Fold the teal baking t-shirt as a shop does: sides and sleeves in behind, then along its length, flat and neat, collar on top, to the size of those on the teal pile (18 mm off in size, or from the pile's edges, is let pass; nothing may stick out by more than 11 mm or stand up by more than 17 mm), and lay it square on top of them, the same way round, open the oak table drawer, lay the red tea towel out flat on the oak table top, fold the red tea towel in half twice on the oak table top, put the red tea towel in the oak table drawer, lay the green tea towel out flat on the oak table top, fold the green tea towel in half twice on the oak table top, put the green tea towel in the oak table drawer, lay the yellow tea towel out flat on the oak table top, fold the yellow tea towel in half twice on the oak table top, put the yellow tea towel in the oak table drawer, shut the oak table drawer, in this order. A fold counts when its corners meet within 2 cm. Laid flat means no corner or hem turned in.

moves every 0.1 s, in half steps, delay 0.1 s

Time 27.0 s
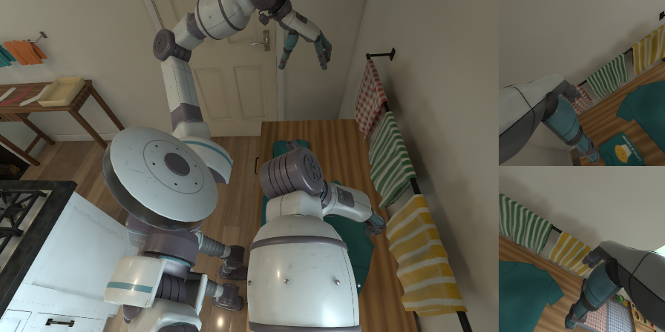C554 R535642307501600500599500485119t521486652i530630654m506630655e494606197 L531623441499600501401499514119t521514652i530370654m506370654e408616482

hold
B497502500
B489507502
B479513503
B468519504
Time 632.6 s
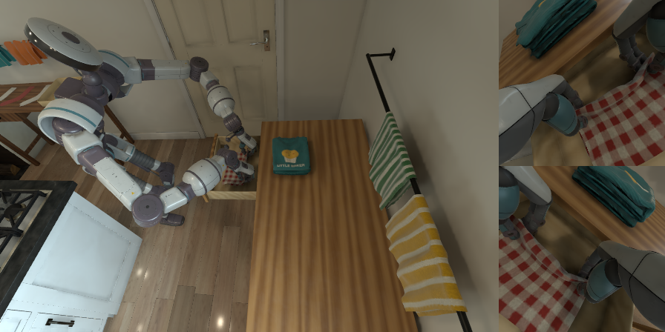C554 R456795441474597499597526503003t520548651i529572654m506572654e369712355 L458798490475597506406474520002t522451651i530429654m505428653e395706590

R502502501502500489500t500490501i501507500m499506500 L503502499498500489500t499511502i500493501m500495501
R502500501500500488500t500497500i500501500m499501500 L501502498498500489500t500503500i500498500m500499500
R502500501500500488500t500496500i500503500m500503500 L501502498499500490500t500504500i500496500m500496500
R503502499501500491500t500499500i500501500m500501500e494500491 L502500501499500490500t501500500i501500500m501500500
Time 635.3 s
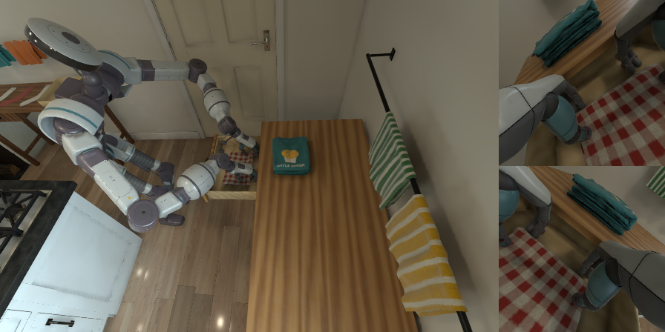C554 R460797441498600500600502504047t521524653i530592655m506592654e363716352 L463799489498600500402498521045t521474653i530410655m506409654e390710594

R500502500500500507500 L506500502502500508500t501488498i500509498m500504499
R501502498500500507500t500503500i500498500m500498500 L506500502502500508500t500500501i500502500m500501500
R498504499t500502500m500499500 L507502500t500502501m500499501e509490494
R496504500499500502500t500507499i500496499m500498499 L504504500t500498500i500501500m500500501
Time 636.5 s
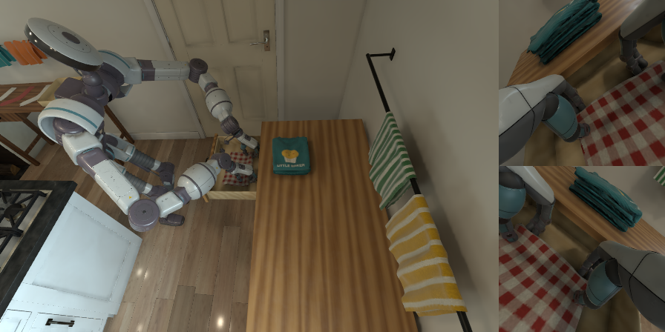C554 R459798441493600500600507504033t521533652i530585654m506588654e364716353 L464801489493600502402492521031t521468653i530416655m506416655e392709592

R496500500t500497501i500502501m500499501e502494497 L497500501t501494499i500504499m500503499
R493500500t501504500i500498500m500499500 L493500500t501489498i500507499m500505498
R490500501t500499500i500499500m500499500 L489502502499500497500t501484496i500510498m500506498
R490502501t500503500i500495500m500496500 L489502502t501488497i500507498
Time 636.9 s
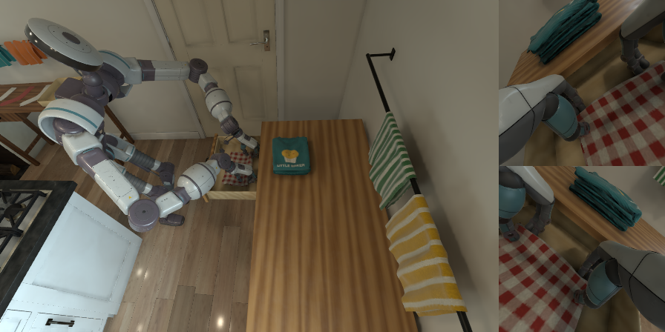C554 R458798441493600500600507503033t521532653i530585655m506586655e364716352 L463801489493600502402492521023t522463652i530420654m506418654e392709593

R491500499501500503500t500503500i500493500m500492500 L491500503501500503500t499505502i500498501m500501501
R493500500t500507500i500490500m500490500 L494498501t499507503i500499502m500503501
R496500500500500504500t500509500i500495500m500489500 L497498501501500503500t499505503
R497502501500500504500t500509500i500495500m500495500 L496500500501500506500t500498501i500503500m500505500
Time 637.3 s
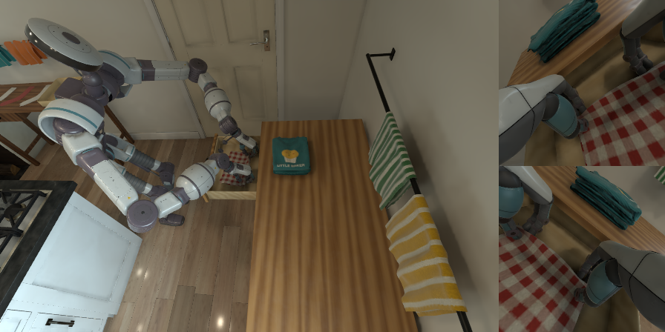C554 R456798441492600500600508503021t522536653i530578655m506579655e363716351 L461800490492600502402492521016t521459652i530423654m506422654e391710594

R500498500500500504500t500503500i500495500m500496500 L497500501t500495500i500505500m500505500
R500498500500500504500t500503500m500497500 L497500501500500504500i500505500m500505500
R500498500500500504500t500503499i500497499m500498499 L497500501501500506500t500494498i500503499m500501499
R500500500500500504500t501511497i500493497m500496498 Lt501487496i500507497m500503498
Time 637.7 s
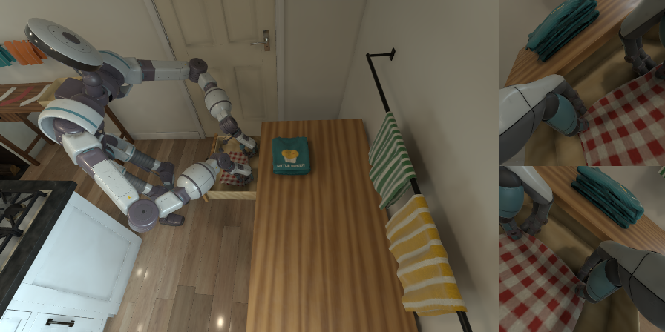C554 R455798441489599500599511503008t522543653i530572655m506572655e364715352 L460801490489599502403489521008t521456653i530428655m506428655e392709593

R500500500500500504500t502517495i499489496m501494498 L500498500501500503500t502481494i499511496m500505498
Rt502516494i499489496m501494498 L499498502500500504500
R500498500501500503500 L499500502501500506500
R498498499500500504500 L500500500m500505498
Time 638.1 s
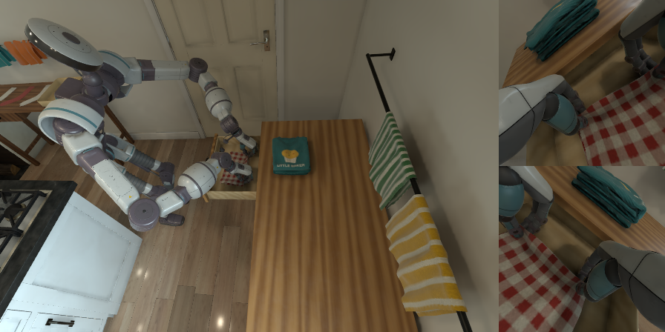C554 R455798441486599499599514503002t522547652i529570654m506569654e365715352 L460800490486599502403486521002t521451652i529430654m506429654e392708593

R501500498500500504500t502515495 L501500498501500503500t502484494i500511496m500506498
L500500500501500503500
R500500500501500503500
hold
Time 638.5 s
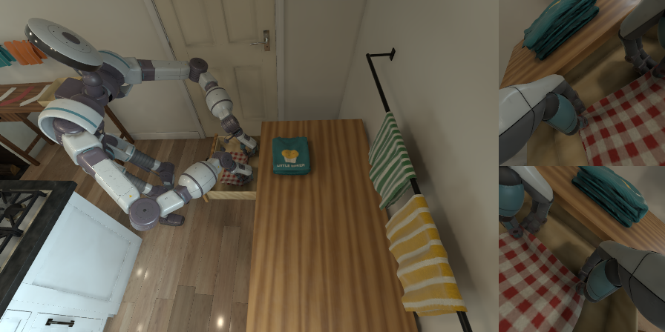C554 R455797441484599499599516503001t522547652i529569654m506569654e365714353 L460800490484599503404483521001t521451652i529430654m505430654e393708592

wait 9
Rm500495498
hold
hold
Rm500495498
hold
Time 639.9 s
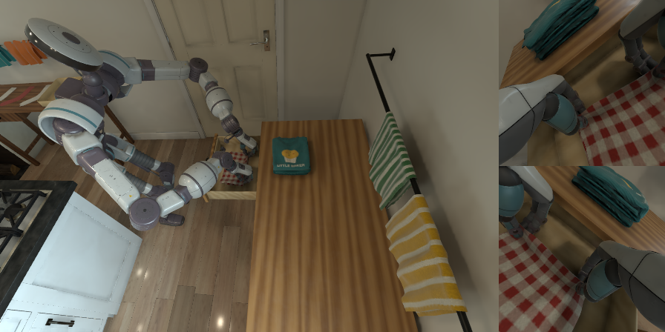C554 R455797441483599500598517503002t522547652i529569654m506569654e365714353 L460800490484599503404483521001t521451652i529430654m505430654e393708592

Ri500489496
Rt502516494
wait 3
R500488500 L500490500e504488500
R500476500 L497476501
R500460500 L493460500
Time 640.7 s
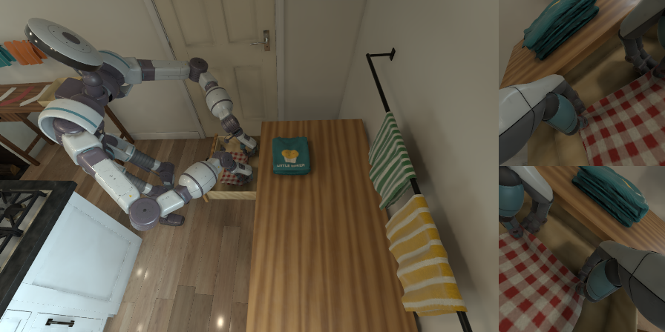C554 R455796441483599500598517503002t522547652i530569654m506568654e366713352 L460798490484599503404483521001t521451652i529430654m505430654e393706593

R494452501 L487454501
R493446503499500497500e501476487 L486448503501500498500
R489448502499500494500e497476482 L483446504499500494500
R484448502500500493500e491480480 L482448503499500494500
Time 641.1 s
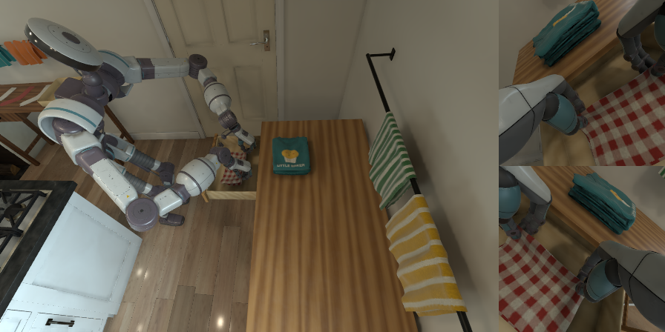C554 R454787441484599499599516503002t522547652i530569654m506568654e366710350 L458790490485599503403484520001t521451652i529430654m505430654e393703596

R483446501500500493500e488480478 L480450501499500494500
R486446500500500493500e490480482 L484448499499500494500
R490450501502500494500e494482484 L487450501500500493500
R494450501502500494500e496482488 L494448501500500493500
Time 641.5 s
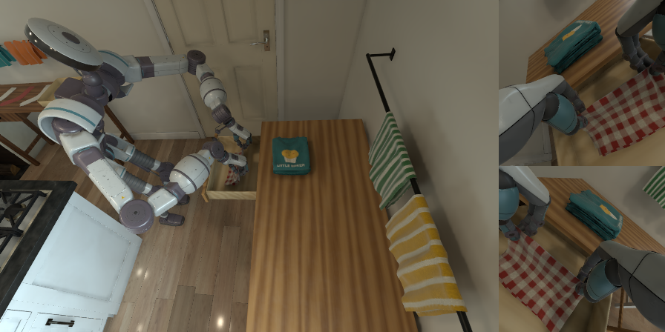C554 R451775441490600499599510503002t522547652i530569654m506568654e363706346 L454778490490599502403489521001t521451652i529430654m505430654e392699600

R497448501500500493500 L496448500499500494500
R501446498500500493500 L500444500497500493500e499474513
R501450498500500496500 L497448501499500494500e501476510
R503454499500500496500 L499452502499500494500e501478510
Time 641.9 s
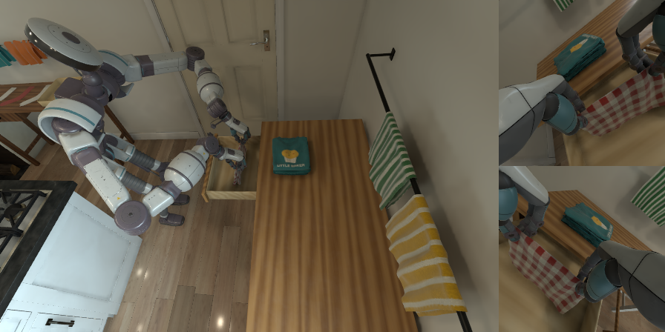C554 R450764441496600500600504503002t522547652i530569654m506568654e362702343 L453767490495600501402495521001t521451652i529430654m505430654e391695603

R504458500499500494500 L500460500499500494500
R504468500500500496500 L502470501
R504478500 L500478500499502497500
hold
